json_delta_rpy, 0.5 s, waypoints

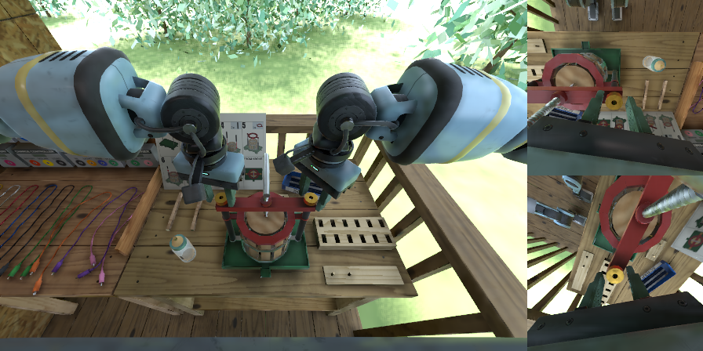R 445 -106 250, -1 1 -100, 80 61 0, 39. L 443 93 251, 1 0 -100, 23 97 0, 40. Base. Head 0 48. Camera 208 0 588, 67 0 -75, 0 -100 0

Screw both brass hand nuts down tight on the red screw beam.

{"right": {"position": {"x": 1.0, "y": 2.0, "z": -0.7}, "rotation": {"roll": -0.1, "pitch": -0.4, "yaw": 66.4}}, "left": {"position": {"x": 0.4, "y": -0.9, "z": -0.4}, "rotation": {"roll": -0.3, "pitch": 0.5, "yaw": 67.0}}}
